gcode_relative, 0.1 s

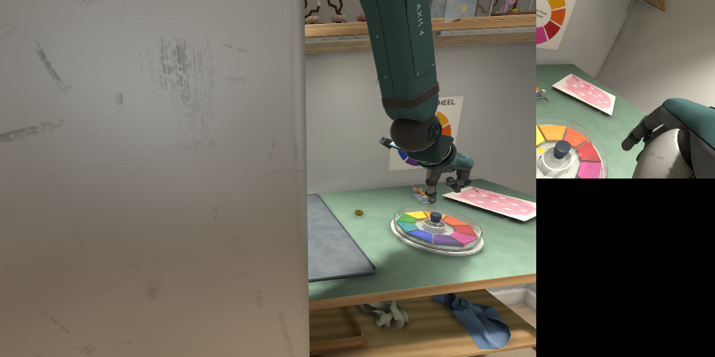R 272 -550 175, 26 -22 -94, 8 -97 24, 32, tips 15 14 125, 15 80 125, 7 44 74. Base. Camera -211 -99 406, 95 -8 -31, -10 -99 -6

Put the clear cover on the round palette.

M2
